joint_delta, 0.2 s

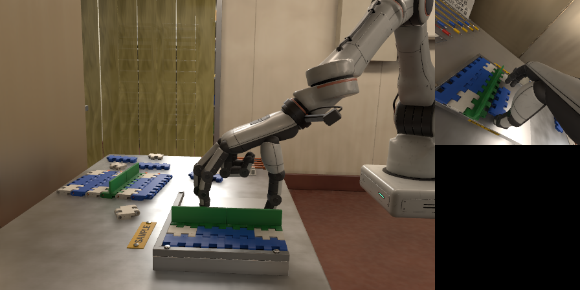R joints -51 29 93 -69 47 77, 596 469 58, 15 0 -99, 99 1 15, 104, tips 21 4 177, 34 129 178, 9 129 178, -14 57 90, -30 56 84. Torso joints 452. Base. Camera 605 1213 315, 4 -98 -19, -100 -5 2

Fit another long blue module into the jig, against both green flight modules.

R511517474506497484499t500501500i500500500m500500500r500500503l501500501 B500500500
